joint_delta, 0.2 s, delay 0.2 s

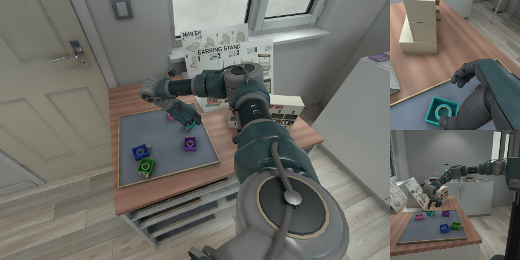R joints 80 58 -97 79 -108 112 22, 472 -472 896, 13 -45 -89, -99 -16 -6, 59, tips 15 10 124, 23 83 126, 6 84 125, -10 40 66, -21 39 60. Torso joints 701. Base. Head -50 48. Camera 104 -66 1421, 43 -51 -74, -77 -64 0

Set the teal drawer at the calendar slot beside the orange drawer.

R528452430474496494483501t500500500i500500500m500500500r500500500l500500500 T498 B500500500
